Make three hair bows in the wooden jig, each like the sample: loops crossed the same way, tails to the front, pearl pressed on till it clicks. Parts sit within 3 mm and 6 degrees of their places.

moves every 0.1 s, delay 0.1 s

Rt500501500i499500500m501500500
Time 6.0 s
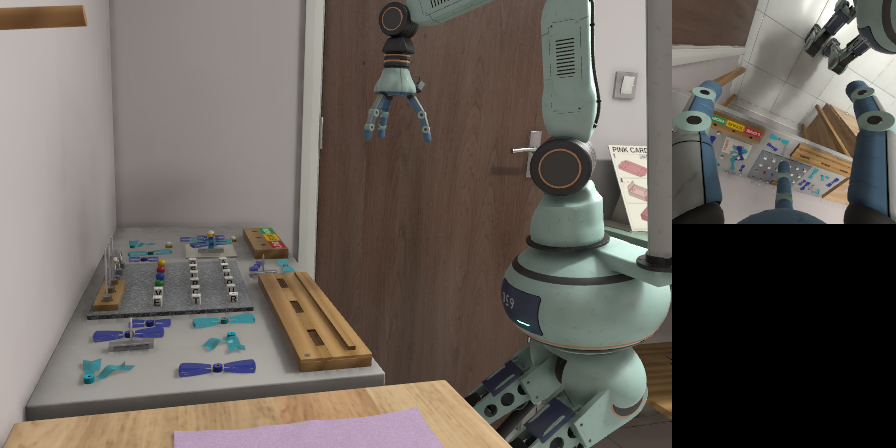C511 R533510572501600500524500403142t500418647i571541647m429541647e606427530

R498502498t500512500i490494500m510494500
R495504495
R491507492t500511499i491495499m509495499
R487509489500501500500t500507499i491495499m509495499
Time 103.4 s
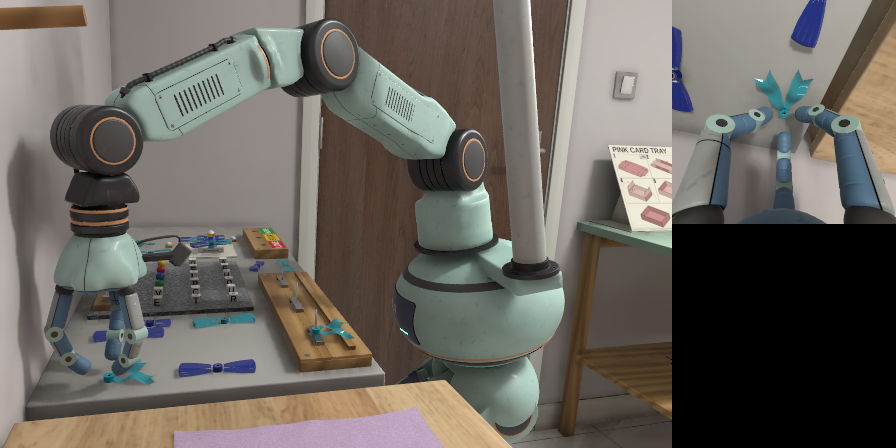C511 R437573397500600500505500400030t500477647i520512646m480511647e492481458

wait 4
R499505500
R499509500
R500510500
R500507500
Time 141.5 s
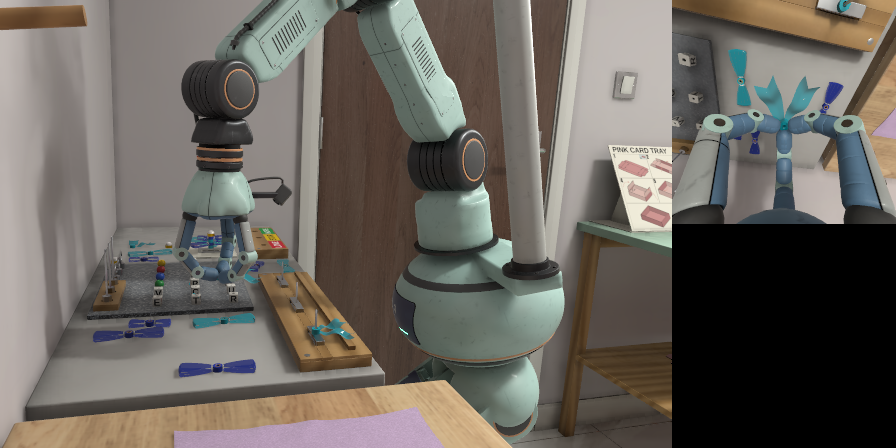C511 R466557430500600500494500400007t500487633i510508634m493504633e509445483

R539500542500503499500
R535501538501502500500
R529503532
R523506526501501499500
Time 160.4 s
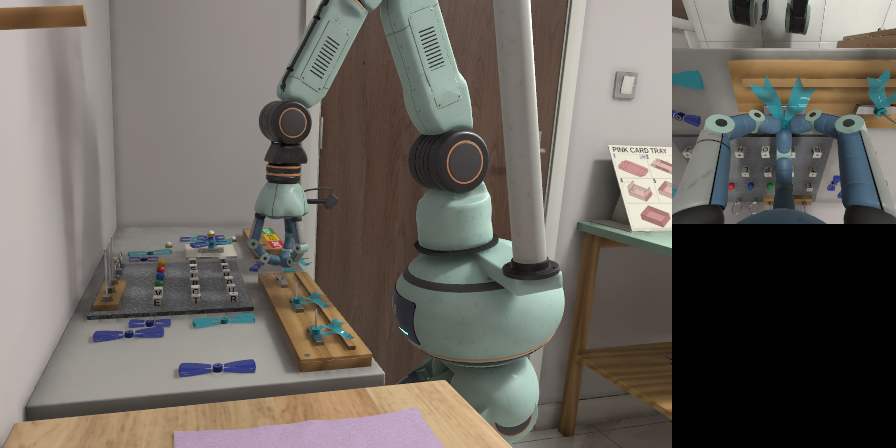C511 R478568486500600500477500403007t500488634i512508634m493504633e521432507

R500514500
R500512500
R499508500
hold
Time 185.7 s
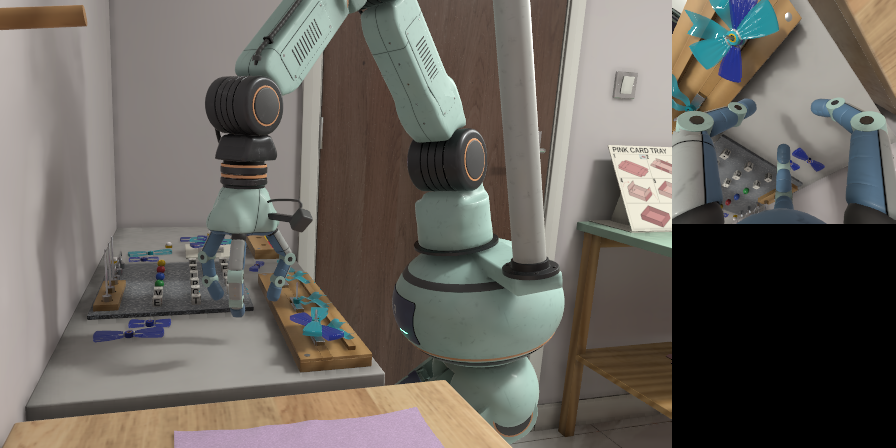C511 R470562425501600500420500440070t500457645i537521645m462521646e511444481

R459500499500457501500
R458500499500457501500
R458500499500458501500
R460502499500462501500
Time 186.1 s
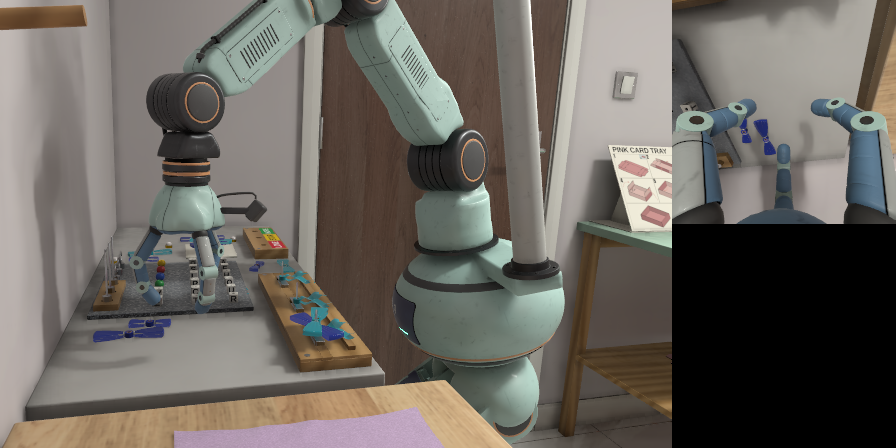C511 R452562424501600500471500404070t500457645i537521645m462521646e503451478

R464504499500467501500
R470509499500473501500
R477514499500479501500
R485519500500485501500
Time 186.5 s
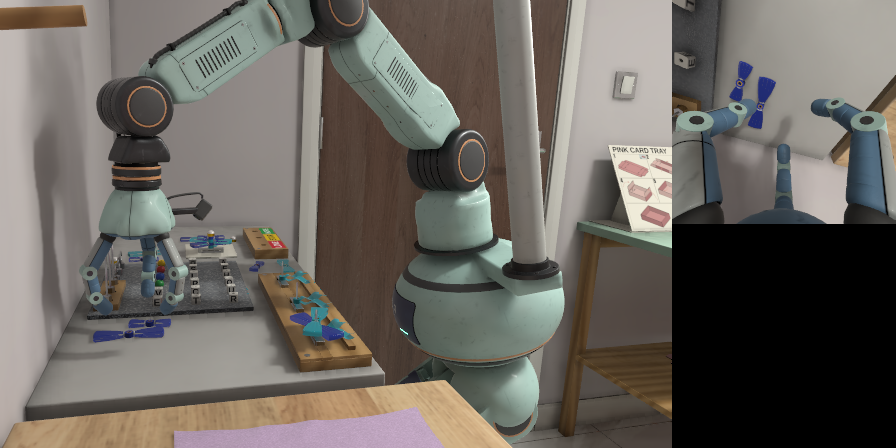C511 R437565423501600500517500401070t500457645i537521645m462521646e495460475

R491520500500488501500
R496516500
R499510500
R500505500
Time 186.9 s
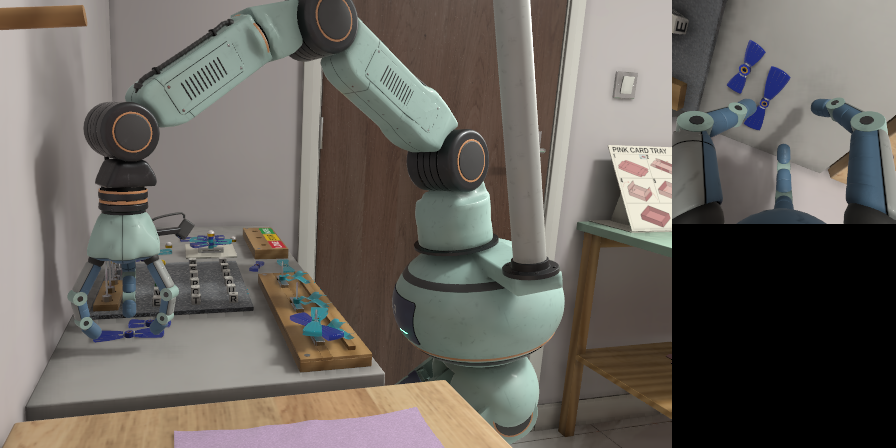C511 R434572423500600500530500405070t500457645i537521645m462521646e491466473

R500502500500500500500
hold
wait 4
R500504502
R500509502
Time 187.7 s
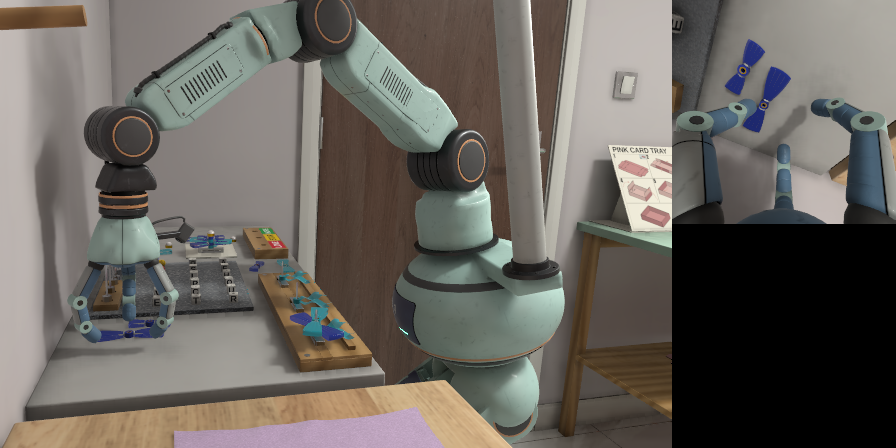C511 R434573423500600500530500405070t500457645i537521645m462521646e490467473

R501509499
R502506493
R503503487
R504501484
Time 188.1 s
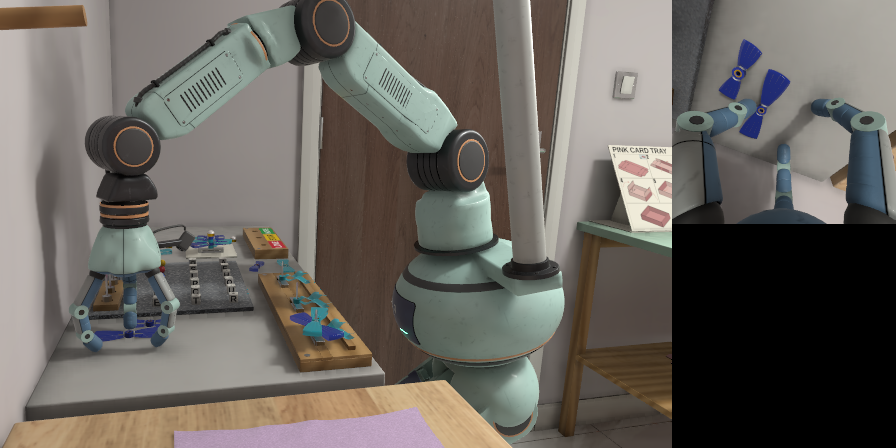C511 R434576422500600500530500405070t500457645i537521645m462521646e490468472

R504501487t500501500
R503500491
R502500496
R501500498
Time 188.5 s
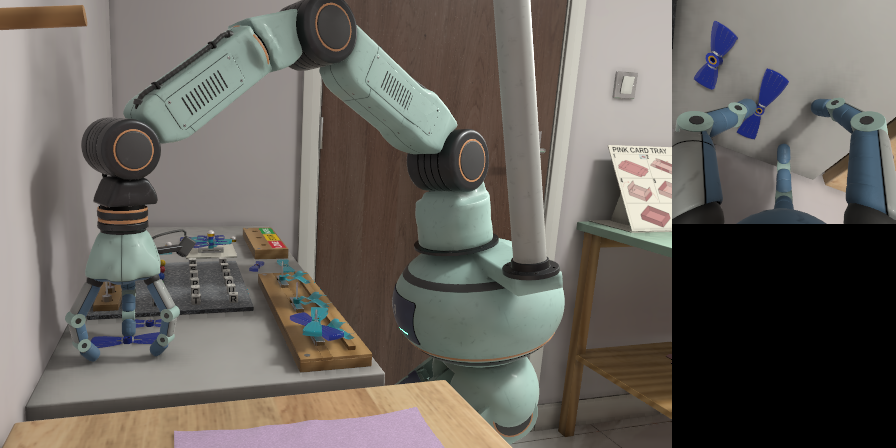C511 R436576417500600500530500405070t500457645i537521645m462521646e490470469

hold
hold
hold
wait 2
R500498500
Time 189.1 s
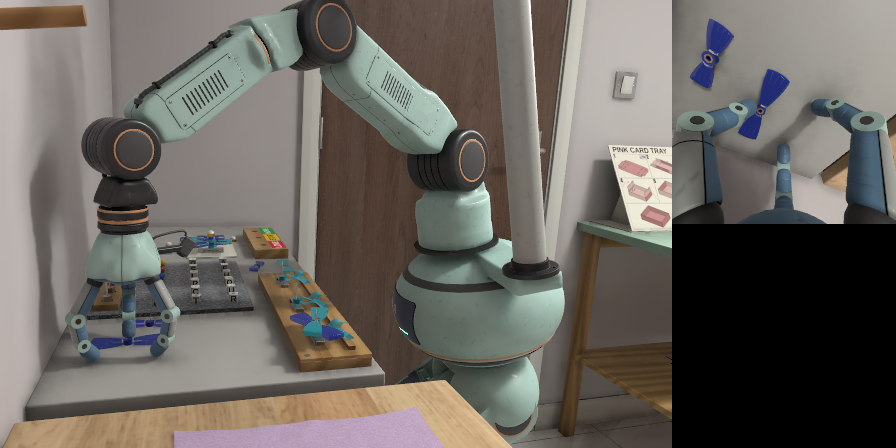C511 R436576417500600500530500405070t500457645i537521645m462521646e490470469

R500496500t500504496i495497493m505497493
R499494501t500509492i490494487m511494487
R499494502t500511488i490494489
R499495504t500511491i491495493m509495493
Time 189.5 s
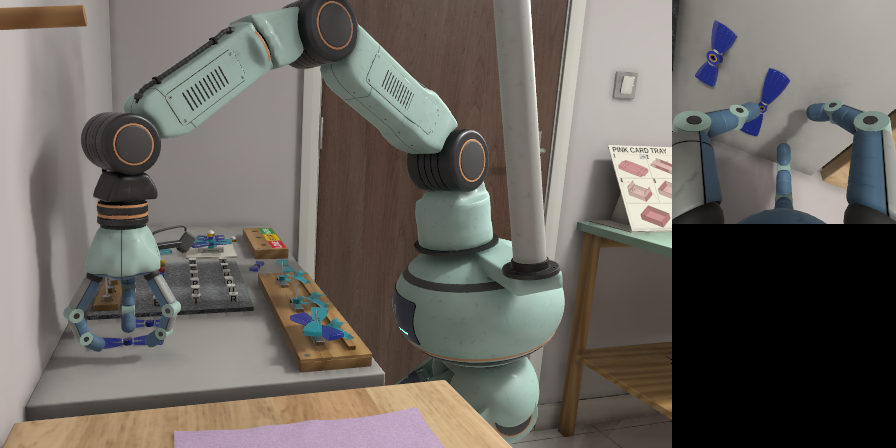C511 R436574417500600500530500405054t500464640i529517637m470517637e491469469

R498496505i497499498m503499498
R498497506500499500500i496498499m505497499
R498499506t500503500
R498501506t500495503i495497498m505497498
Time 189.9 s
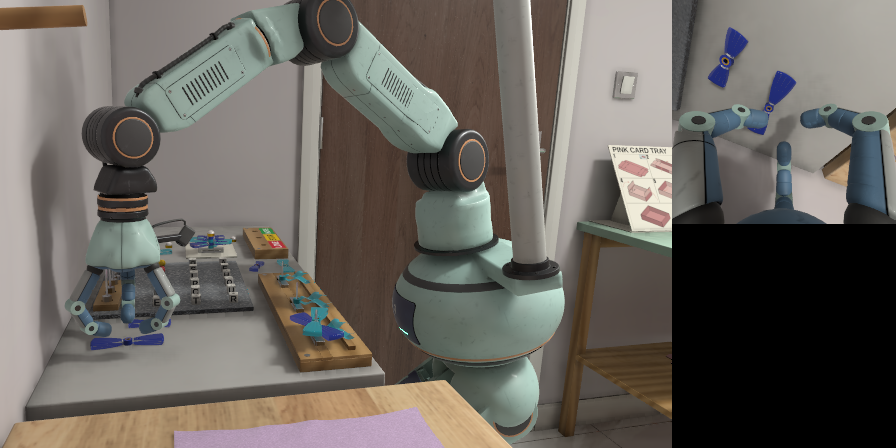C511 R435573419500600500531500405039t500473633i524514633m476514633e491468470

R497501506t500506497i485491492m515491492
R498503505t500502498i500499500m500500501
R499504504t500503498m497502502
R499506503i507504504
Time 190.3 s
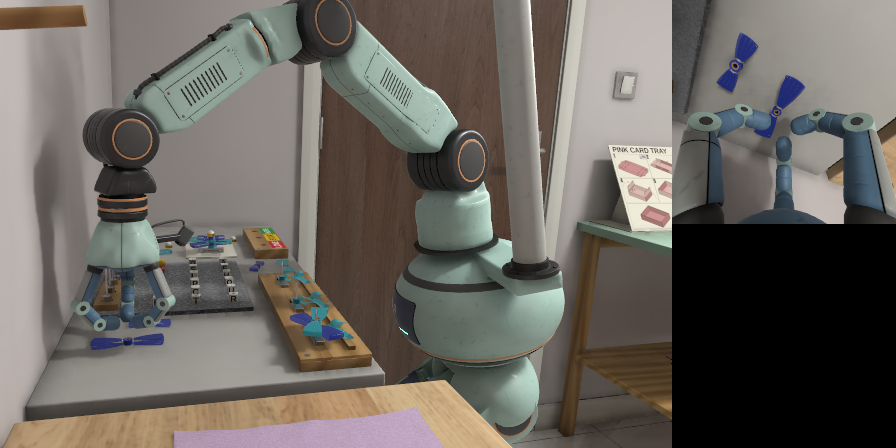C511 R434574421500600500531500405025t500476632i516509630m484509630e490468472

R499506502
R500506501
R500505500
hold
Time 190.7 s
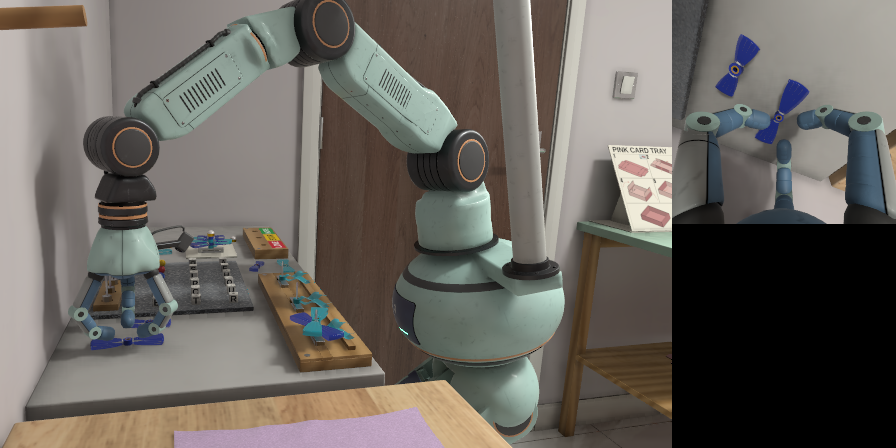C511 R434576422500600500531500405034t500475632i521512632m479512632e490469472

hold
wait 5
R500505501
R500510501500501500500
R500511501
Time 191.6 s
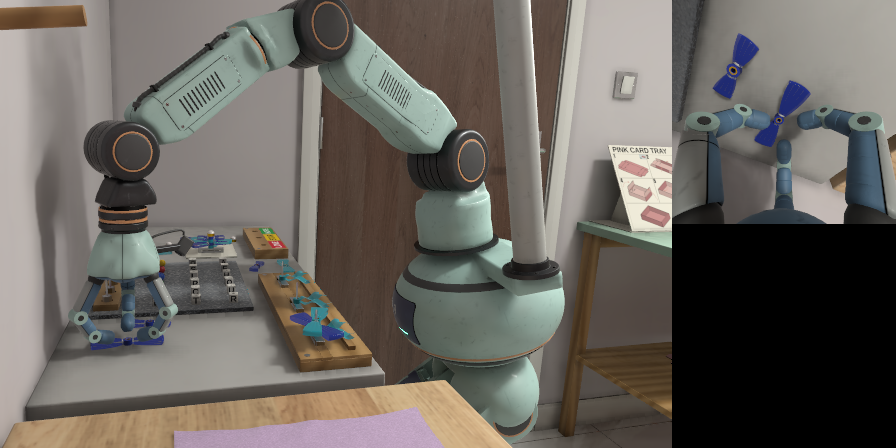C511 R434578422500600500531500405034t500475632i521512632m479512632e489469471

R500508500
hold
hold
Rt500506500i496498500m504498500
hold
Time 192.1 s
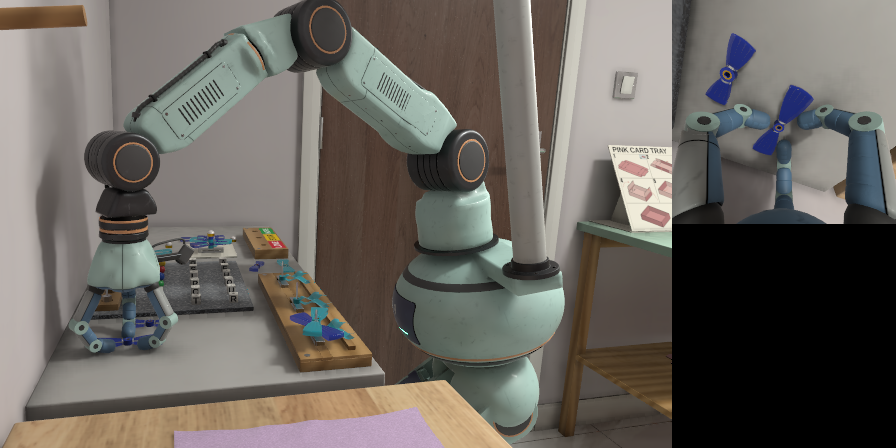C511 R434581422500600500530500405034t500475632i521512632m479512632e488471471

Rm504498500
Rt500503500i496498500m504498500
Rt500503500i496498500m504498500
Rm504498500
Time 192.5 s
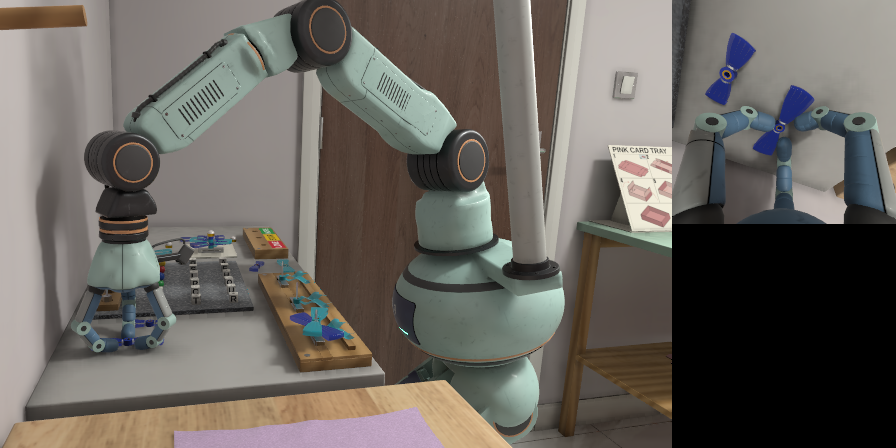C511 R434581422500600500530500405024t500481632i517510632m483510632e488471471

R500501500t500498500i496498500m504497500
Ri496497500m504497500
Ri496497500m504497500
Ri496497500m504497500
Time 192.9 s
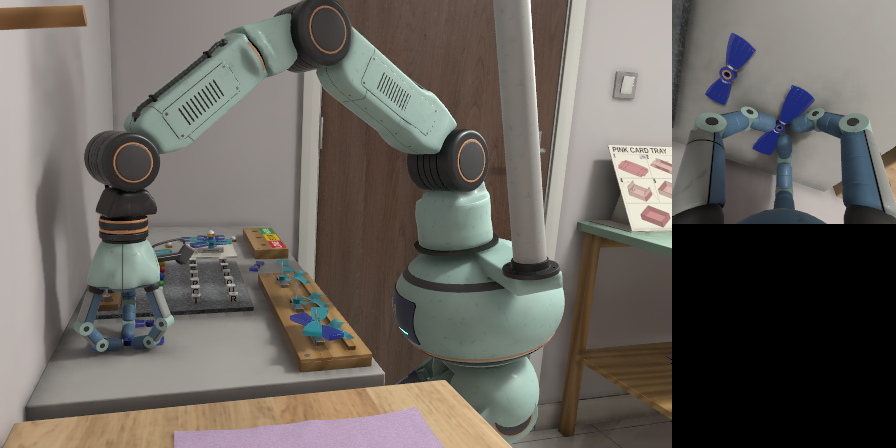C511 R434581422500600500530500405018t500480632i513508632m487508632e488471471

Ri496498500m504497500
Ri496498500m504497500
Ri496498500m504498500
Ri496497500m504498500
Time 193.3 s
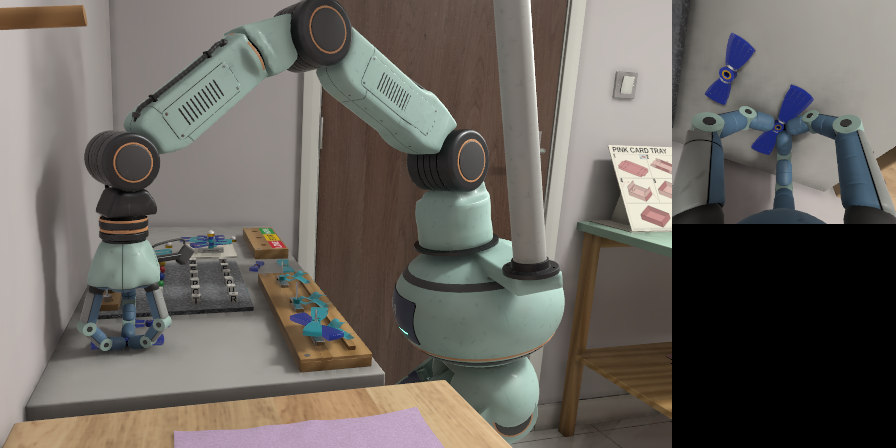C511 R434581422500600500530500405012t500479632i509505632m491505632e488471471

Ri496497500m504498500
Rt500502500i499499499m501499499
hold
Rt500504499i498499498m502499498
Rm502499499
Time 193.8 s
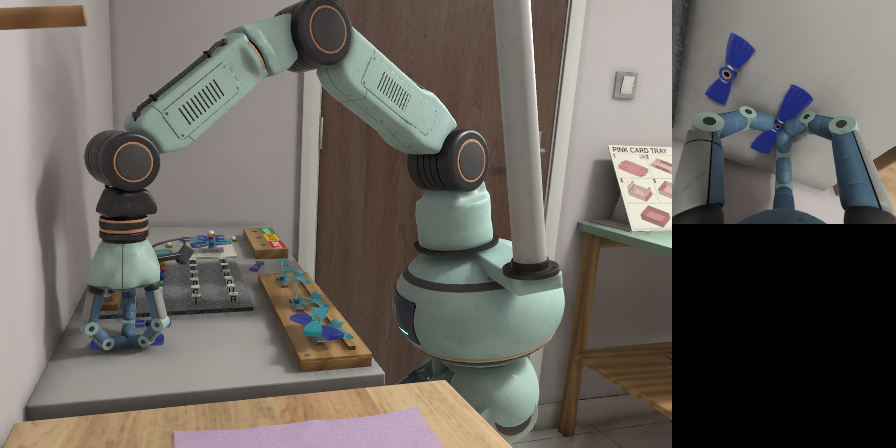C511 R434581422500600500530500405008t500480632i507504633m493504633e489471471

hold
Rt500502500
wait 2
R500500500
R500498500
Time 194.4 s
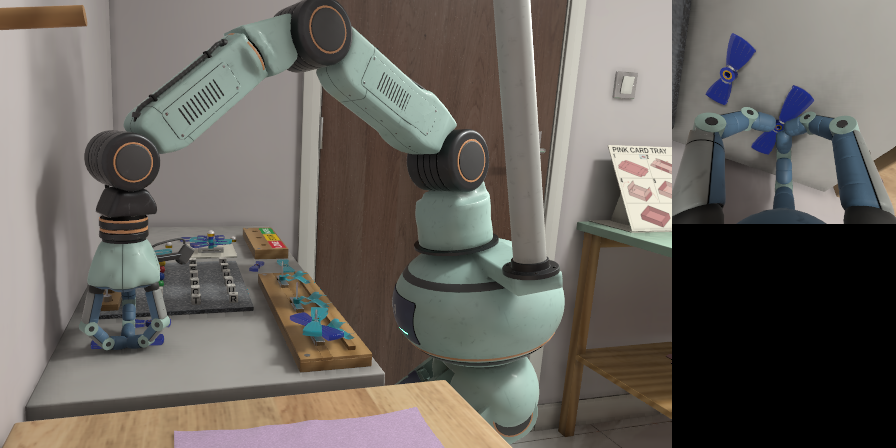C511 R434581422500600500530500405007t500481632i507504632m493504633e488471471

R500495500
R501490500500501500500
R502480500500504500500
R503472502500508500500
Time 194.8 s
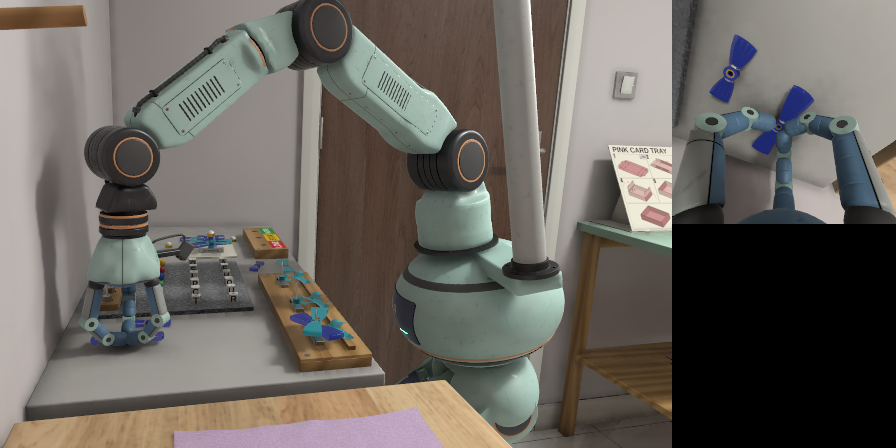C511 R434578422500600500530500405007t500481633i507504633m493504633e489469471

R506470504500510500500
R509472505500511500500
R513477507500511500500
R516483509500512500500
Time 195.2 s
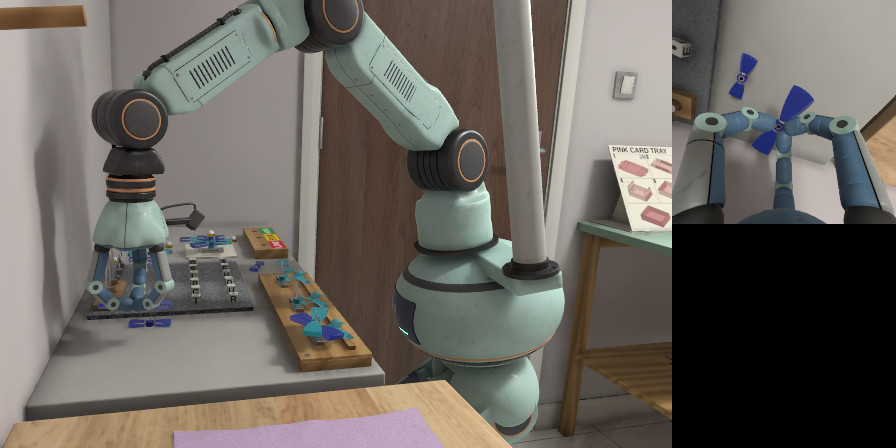C511 R436566424500600500516500401007t500481633i507504633m493504633e494461475

R519489511500513499500
R523493513500514499500
R531497518501519499500
R538499523501524500500
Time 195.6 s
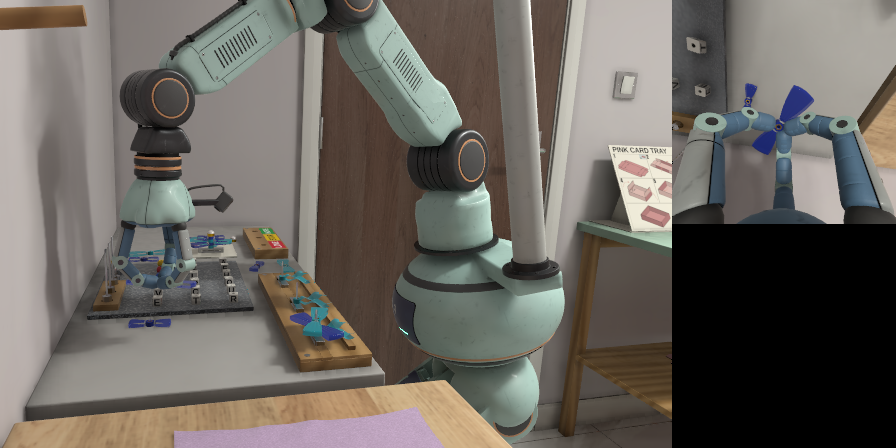C511 R445561429500600500497500400007t500481633i507504633m493504633e499453480

R547500527500529500500
R553500531500532499500
R551500530500530499500
R547500527500527499500
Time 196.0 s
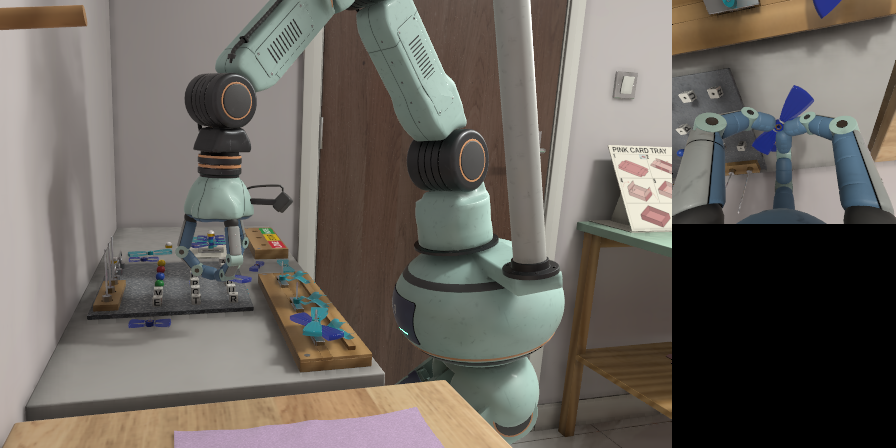C511 R464561441499600500457500410007t500481633i507504633m493504633e510442489

R541501524500521499500
R534502520500516499500
R526504515500511499500
R520507511501507499500
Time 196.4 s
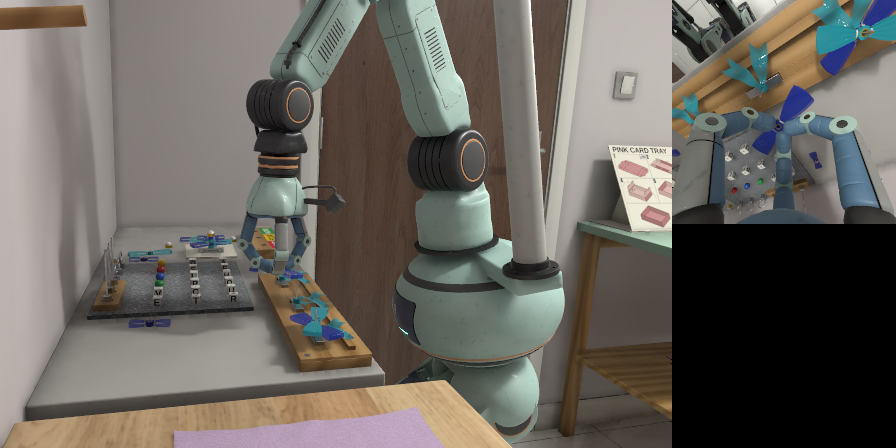C511 R481561452499600500430499429007t500481633i507504633m493504633e520434497

R511508506
R504507503
R501504501500500500500
hold
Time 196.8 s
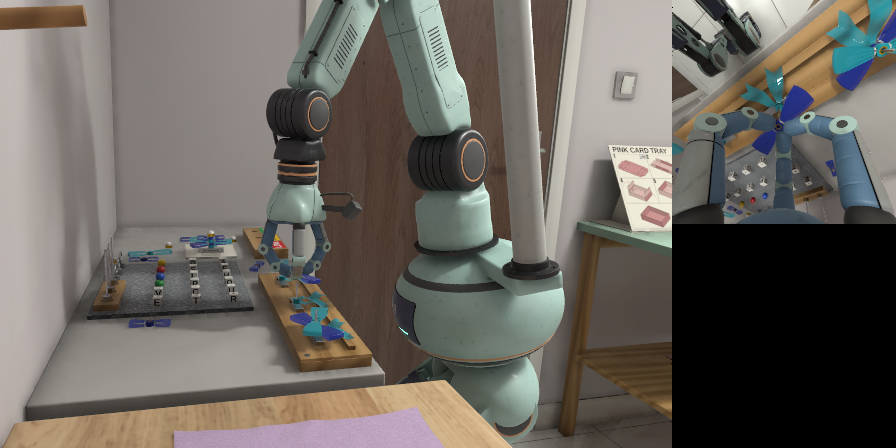C511 R487564455500600500426500433007t500481633i507504632m493504633e521434498

hold
R499500500
hold
hold
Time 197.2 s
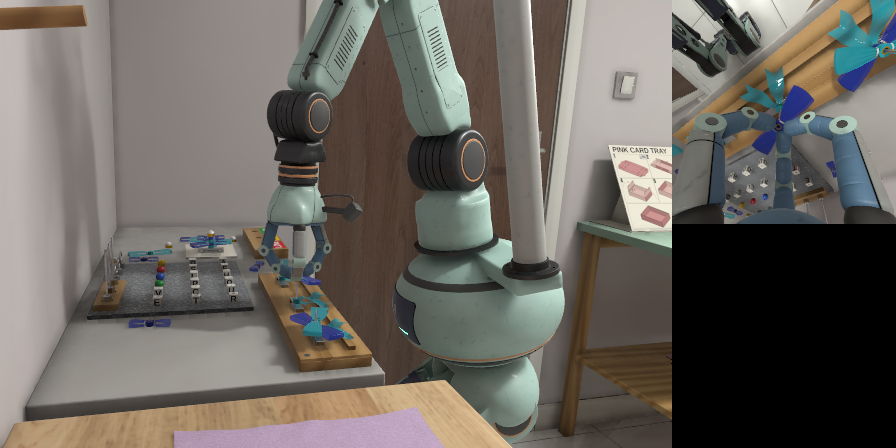C511 R487564455500600500425500433007t500481633i507504632m493504633e521434498

hold
R500503500
R500505500
R499506500
R499507500
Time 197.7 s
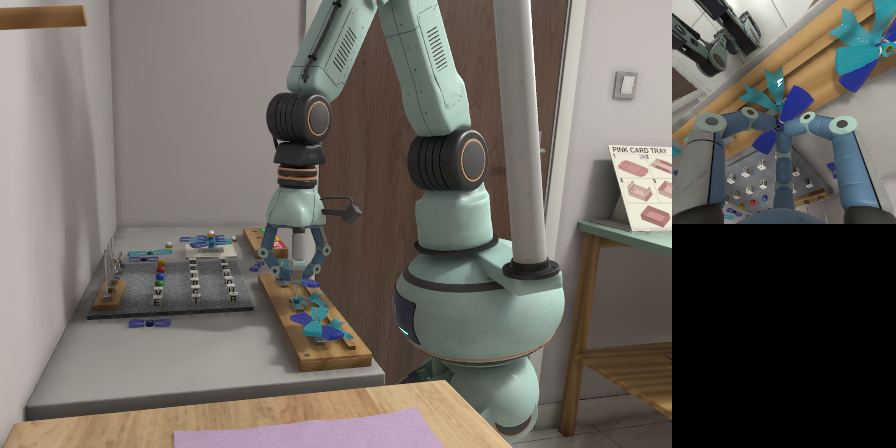C511 R487565455500600500425500433007t500481633i507504632m493504633e521434497

R500507500
R500508500
R500509500
R500511500
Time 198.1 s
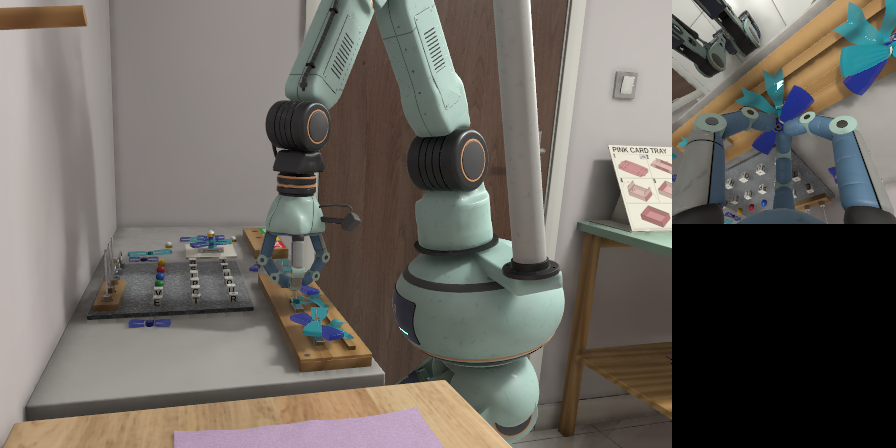C511 R487568455500600500426500433007t500481633i507504632m493504633e519435495

R500509500
R500506500
R500503500
hold
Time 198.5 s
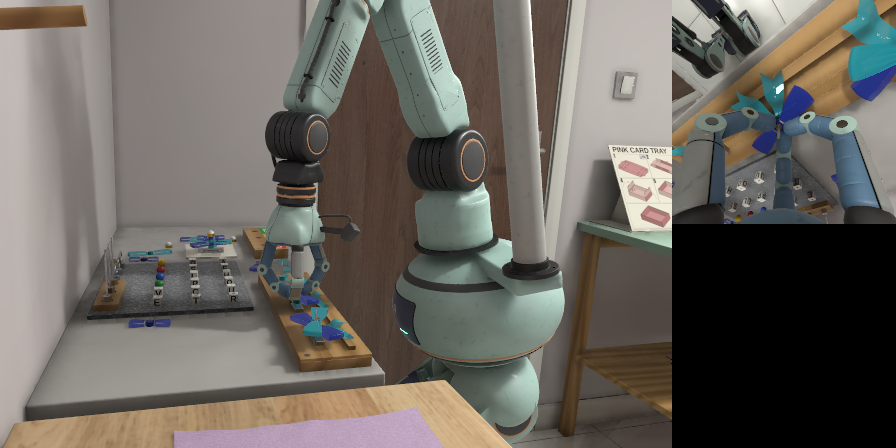C511 R487572455500600500425500433007t500481633i507504632m493504633e516437493

hold
Ri499499499
Rt500500499i502501500m498501500
Rt500498499i508504500m492505500
Rt500496500i512507500m487507500
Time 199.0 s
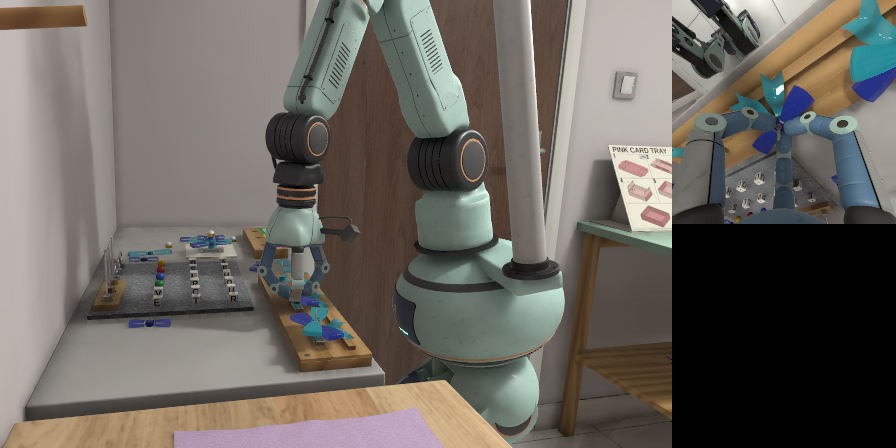C511 R487572455500600500425500433009t500481633i508505632m493504633e516437493

Ri512506500m488507500
hold
Ri503502500
hold
